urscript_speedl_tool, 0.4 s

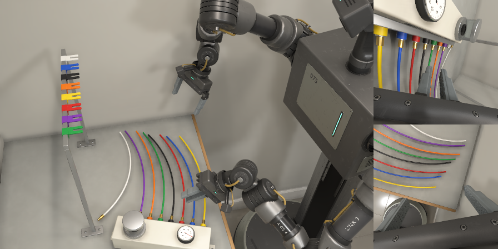R 7 1063 1067, -35 92 -18, -64 -10 76, 110. L 12 1142 715, -80 59 -1, -59 -80 8, 16. Camera 1251, 1 74 67, 100 -1 0

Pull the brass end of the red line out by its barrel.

speedl(in_tool([0.000, 0.000, 0.000, 0.00, 0.00, 0.00]), a=5) # right
rq_move(0) # right
speedl(in_tool([0.048, -0.065, 0.036, 0.54, -0.07, 0.07]), a=5) # left
rq_move(217) # left
